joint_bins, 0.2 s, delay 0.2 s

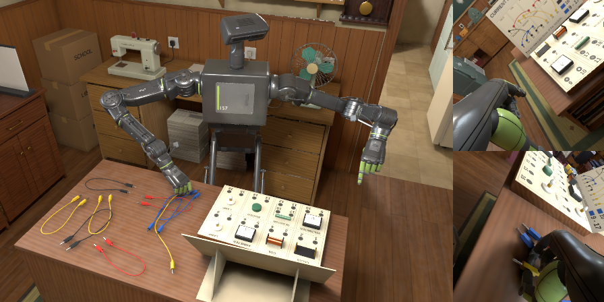R joints 60 72 -93 123 69 -33 -8, 345 -201 776, 0 -1 -100, 49 87 0, 2, tips 17 34 106, 19 58 107, 6 45 62, -10 43 56, -22 42 51. L joints -17 70 42 100 90 -82 -24, 380 503 969, 0 -1 -100, -92 39 0, 72, tips 15 12 123, 15 -106 124, 6 -44 74, -10 -40 66, -22 -39 60. Torso joints 382. Base. Camera 1494 66 1827, -81 -6 -58, -8 100 1

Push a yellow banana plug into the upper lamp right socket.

128 128 128 128 128 128 128 44 128 123 129 127 134 128 128 126 134 128 127 131 129 127 130 128 128 128 128 128 128 128 191 128 128 128 128 128 128 128 128 128 128 128 128 128 128 128 128 128 128 128
